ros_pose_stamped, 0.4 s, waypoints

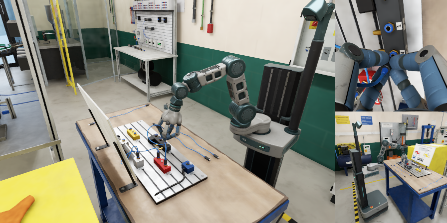R 601 -241 93, 26 -10 -96, -40 90 -20, 7, tips 0 -17 154, 10 0 152, 0 9 151, -15 0 154. Base. Camera 1248 473 706, -61 -66 -43, -73 68 -1
pose: {position: {x: 0.6007, y: -0.2405, z: 0.0927}, orientation: {x: -0.215, y: 0.967, z: -0.077, w: 0.116}}
gripper: {position: 0.0073}
thumb: {thumb_x: 0.0000, thumb_y: -0.0174, thumb_z: 0.1545}
index: {index_x: 0.0099, index_y: 0.0000, index_z: 0.1518}
middle: {middle_x: 0.0000, middle_y: 0.0089, middle_z: 0.1505}
ring: {ring_x: -0.0152, ring_y: 0.0000, ring_z: 0.1541}
base: {forward: 0.0000, left: 0.0000, turn_left: 0.000}

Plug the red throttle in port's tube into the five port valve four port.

pose: {position: {x: 0.6007, y: -0.2407, z: 0.0805}, orientation: {x: -0.215, y: 0.966, z: -0.077, w: 0.117}}
gripper: {position: 0.0000}
thumb: {thumb_x: 0.0000, thumb_y: 0.0038, thumb_z: 0.1421}
index: {index_x: -0.0164, index_y: 0.0000, index_z: 0.1324}
middle: {middle_x: 0.0000, middle_y: -0.0145, middle_z: 0.1332}
ring: {ring_x: 0.0161, ring_y: 0.0000, ring_z: 0.1318}
base: {forward: 0.0001, left: 0.0000, turn_left: 0.000}
